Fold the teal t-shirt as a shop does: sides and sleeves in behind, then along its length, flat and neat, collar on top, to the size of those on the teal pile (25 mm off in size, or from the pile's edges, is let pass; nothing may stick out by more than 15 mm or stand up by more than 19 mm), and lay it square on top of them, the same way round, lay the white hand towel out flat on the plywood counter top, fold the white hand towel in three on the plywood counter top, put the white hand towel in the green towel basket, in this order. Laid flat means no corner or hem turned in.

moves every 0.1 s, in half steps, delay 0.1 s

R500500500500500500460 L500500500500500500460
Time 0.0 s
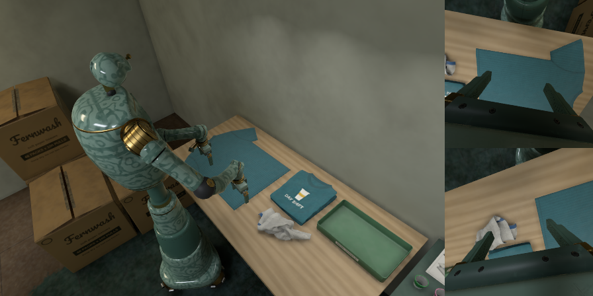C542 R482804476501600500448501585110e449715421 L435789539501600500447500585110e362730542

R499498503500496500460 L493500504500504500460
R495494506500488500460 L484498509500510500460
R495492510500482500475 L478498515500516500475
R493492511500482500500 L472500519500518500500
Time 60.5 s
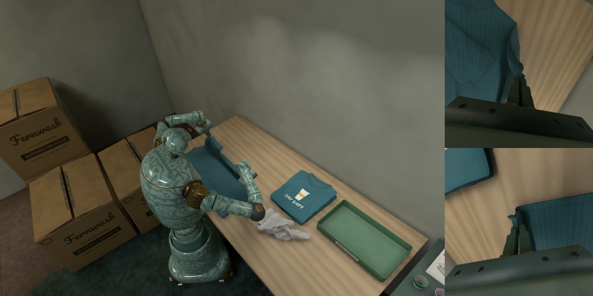C542 R500845523521597514421525444005e499804445 L431816626521597515579474556002e352782634

R498500501e489494497 L497500499e496490495
Re486492496 L497502499e494486495
R500502500e484488495 Le494484494
Re481484493 Le496482493
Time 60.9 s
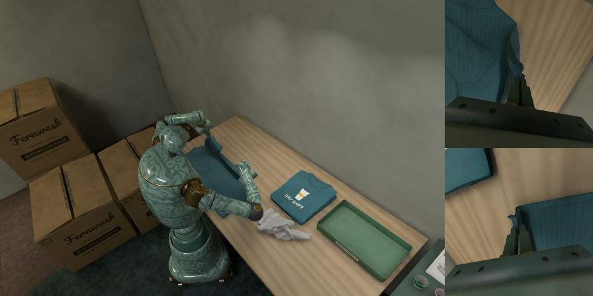C542 R500845524521597514421525444005e497801445 L431816626521597515579474556002e351779633

Re481482493 Le495480491
R497500499e479480494 L499502498e495478491
Re479480494 Le495476491
Re480478496 Le495476491
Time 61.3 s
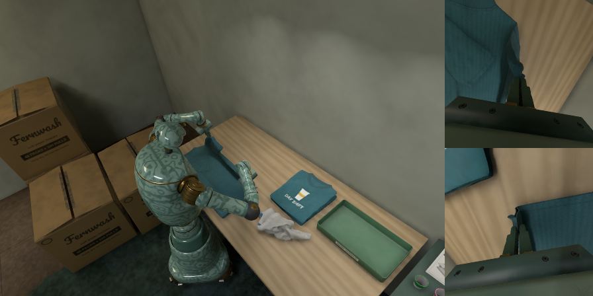C542 R500845523521597514421525444005e492797444 L431816626521597515579474556002e349774631

Re480476498 Le495476491
Re480476498 Le495476491
Re480476498 L497498499e495476491
Re480474498 Le495476491
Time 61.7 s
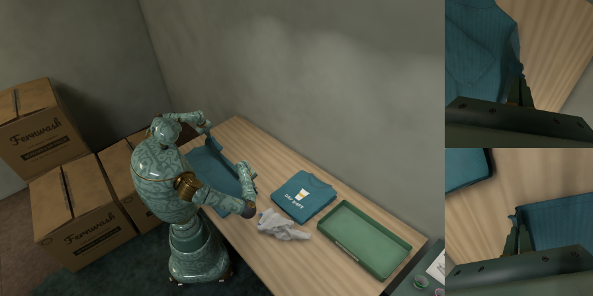C542 R500846523521597514421525444005e488792444 L431816626521597515579474556002e348769629

Re481474500 Le497476490
Re484474501 Le497478490
Re485474500 Le497478490
R497498499e485478500 Le498480492
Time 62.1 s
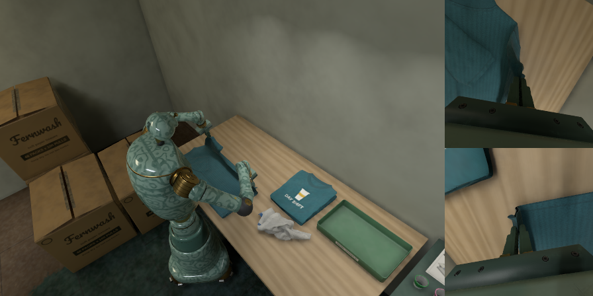C542 R500846523521597514421525444005e484786444 L431816626521597515579474556002e348764627

Re490482501 L497498499e500484494
Re492486500 Le499488496
Re494488500 Le499490496
R500496500 L500496500
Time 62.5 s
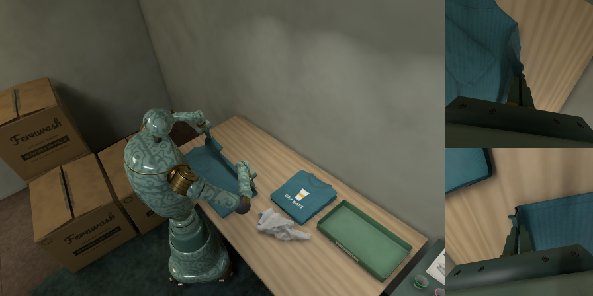C542 R499845523521597514421525444005e482783444 L431816626521597515579474556002e347761626

hold
hold
hold
hold
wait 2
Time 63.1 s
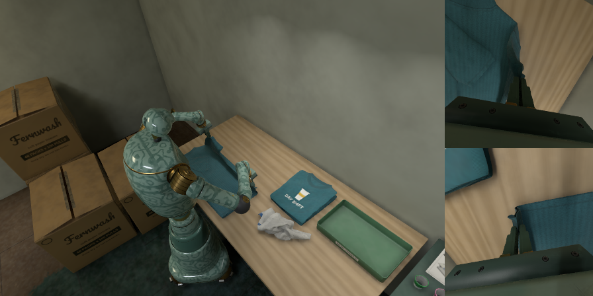C542 R499845523521597514421525444005e482782444 L431816626521597515579474556002e347761626

hold
R497500497503500497500 L489502493502500499500
R494500495 L481506485503500497500
R489500493505500494500 L473510481503500495500
R489500493505500494500 L470512478503500495500
